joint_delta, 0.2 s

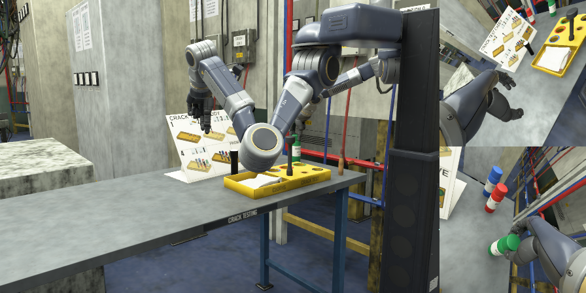R joints 47 93 -115 85 55 -48 76, 593 -283 123, 0 0 -100, 96 -28 0, 32, tips 15 23 124, 24 71 125, 5 70 125, -10 40 60, -21 40 55. L joints 97 56 -49 111 86 -104 -28, 333 402 269, 0 0 -100, -87 49 0, 56, tips 15 -12 125, 24 -82 125, 6 -82 125, -10 -40 66, -22 -39 59. Torso joints 634. Base. Camera -556 981 420, 80 -57 -20, -58 -81 -2

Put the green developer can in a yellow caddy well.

R500501501501500499501485t505542481i497476492m500478491r500501497l500501498 L500500500500500500500501t500500500i500500500m500500500r500500500l500500500 B500500500
